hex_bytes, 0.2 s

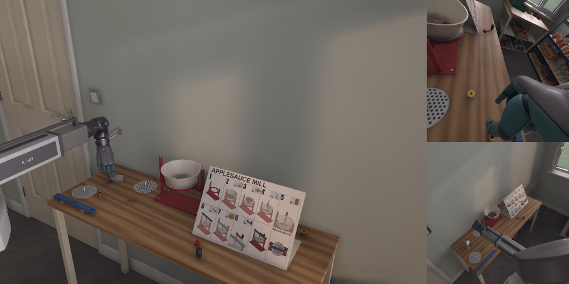R -474 829 1491, -2 95 30, 31 30 -90, 18, tips 15 21 122, 16 72 123, 6 36 87, -9 31 78, -18 32 70. Base. Camera 995, 0 41 91, 100 -1 0

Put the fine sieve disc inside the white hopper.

66971794D73F76A69FED480C84D7E78177427E97FD7F47E78008057F18077FF7F3800800800
